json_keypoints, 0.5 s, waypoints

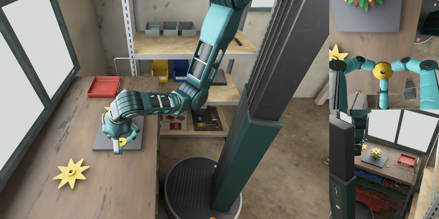R 372 252 953, 1 -1 -100, -96 27 -1, 34, tips 0 -28 136, 21 12 136, -21 12 136. Base. Camera 118 628 1518, 17 -72 -67, -97 -23 0
{"arm": {"points": [371.1, 252.5, 1072.7, 398.0, 244.2, 953.0, 345.7, 259.0, 952.5], "thumb": [0.0, -28.2, 135.9], "index": [21.0, 12.1, 135.6], "middle": [-20.8, 12.0, 135.6]}, "base": [0.0, 0.0, 0.000]}

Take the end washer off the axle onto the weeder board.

{"arm": {"points": [362.5, 269.4, 960.9, 380.7, 264.2, 840.7, 342.5, 275.4, 841.0], "thumb": [0.0, -21.5, 132.4], "index": [13.1, 7.7, 131.2], "middle": [-13.0, 7.7, 130.9]}, "base": [0.1, 0.0, 0.001]}
